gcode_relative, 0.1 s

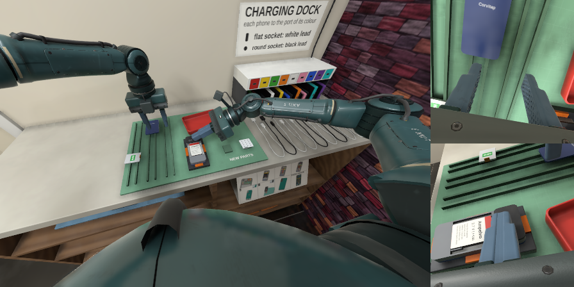R 459 -48 50, 3 89 -45, 100 -3 0, 0. L 547 77 61, 0 -1 -100, 0 -100 1, 49. Base. Head -15 47. Camera 103 -20 395, 66 -18 -73, -26 -97 0

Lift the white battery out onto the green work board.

T1 G91 G1 X0.0 Y0.0 Z0.0 A0.0 B0.0 C0.0 S0.2
T2 G91 G1 X-20.2 Y-10.5 Z0.5 A0.0 B0.0 C0.0 S43.0
